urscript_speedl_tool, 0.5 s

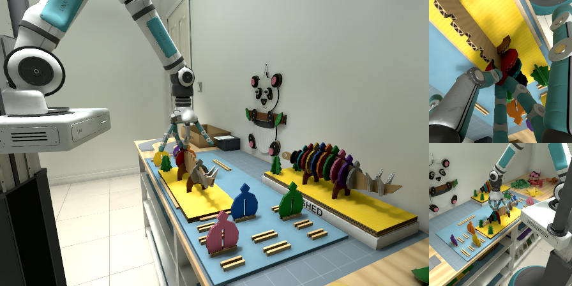R -118 208 877, -1 100 1, -40 -2 92, 6, tips 0 -10 147, 95 -31 143, 7 9 147, -7 9 147, -99 -32 140. Base. Camera 371, 0 22 97, 100 1 0

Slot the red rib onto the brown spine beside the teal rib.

speedl(in_tool([0.000, 0.000, 0.000, 0.00, 0.00, 0.00]), a=5)
rq_move(233)
set_thumb([0.000, -0.011, 0.001])
set_index([0.000, 0.000, 0.000])
set_middle([0.006, 0.006, -0.001])
set_ring([-0.006, 0.006, -0.001])
set_little([0.000, 0.000, 0.000])
set_base([0.000, 0.000, 0.000])
